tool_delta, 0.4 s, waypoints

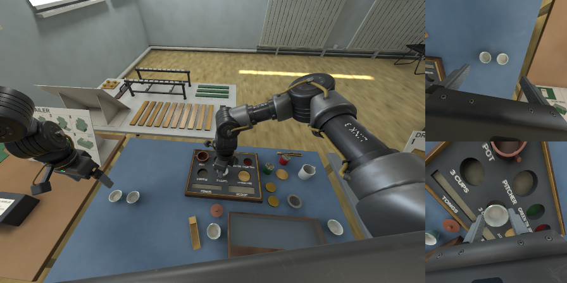R 47 619 357, 0 100 0, 38 0 92, 52. L -396 468 230, 0 100 0, -98 0 20, 110. Base. Camera 692, 0 76 65, 100 0 0

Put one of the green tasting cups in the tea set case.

R499500525500499500496 L500500500 B500500501
